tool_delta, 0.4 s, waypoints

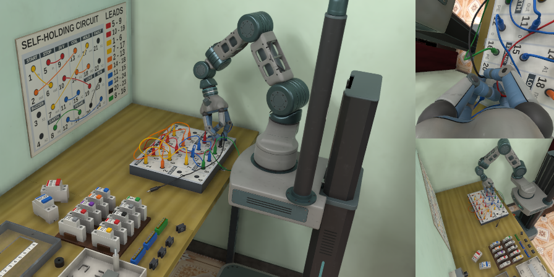R 103 825 1573, 29 85 -45, -46 53 71, 0, tips 0 28 121, 10 0 156, 0 41 158, -10 0 156. Base. Camera 870, 3 47 88, 100 -6 0

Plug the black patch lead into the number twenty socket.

R500504510486500500500t500500500i484500491m500500500r516500490 B500500500
